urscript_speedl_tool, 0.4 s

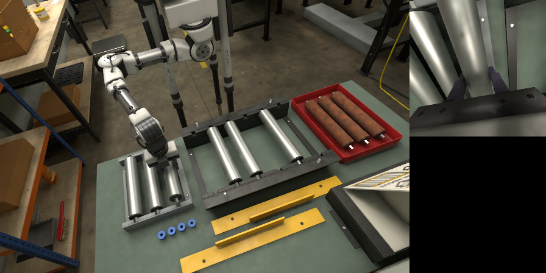R -239 701 450, 0 100 0, 96 -1 30, 47. Base. Camera 768, -11 76 64, 99 15 0

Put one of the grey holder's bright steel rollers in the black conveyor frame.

speedl(in_tool([-0.030, 0.158, -0.168, 0.00, 0.00, 0.00]), a=5)
rq_move(185)
set_base([0.000, 0.000, 0.000])
